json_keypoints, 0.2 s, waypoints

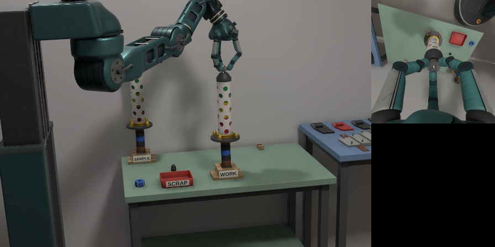R 483 452 399, -1 0 -100, -96 28 1, 22, tips 0 -18 151, 18 10 151, -17 10 151. Base. Camera 130 -1428 721, 11 96 -26, 99 -12 -4
{"arm": {"points": [483.7, 452.1, 518.6, 503.1, 446.0, 398.5, 462.9, 457.7, 398.8], "thumb": [0.0, -18.2, 151.3], "index": [17.7, 10.2, 151.3], "middle": [-16.6, 9.6, 151.0]}, "base": [0.0, 0.0, 0.000]}

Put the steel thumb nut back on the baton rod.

{"arm": {"points": [483.5, 451.8, 517.4, 495.4, 446.6, 397.4, 470.8, 457.8, 397.5], "thumb": [0.5, -5.2, 144.8], "index": [-0.3, -1.3, 140.2], "middle": [-0.1, 2.1, 142.0]}, "base": [-0.2, 0.0, 0.001]}
